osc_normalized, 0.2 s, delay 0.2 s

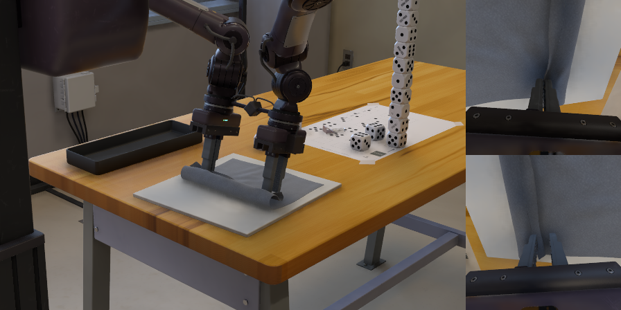R 486 -92 37, -26 0 -97, 97 0 -26, 19. L 483 78 37, -26 0 -96, -96 1 26, 2. Base. Camera -675 -971 625, 72 61 -34, 65 -76 1

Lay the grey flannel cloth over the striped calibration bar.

[0.081, -0.004, -0.009, 0.003, -0.078, 0.000, 0.46, 0.080, 0.000, -0.010, 0.002, -0.081, 0.000, 0.46, 0.000, 0.000, 0.000]
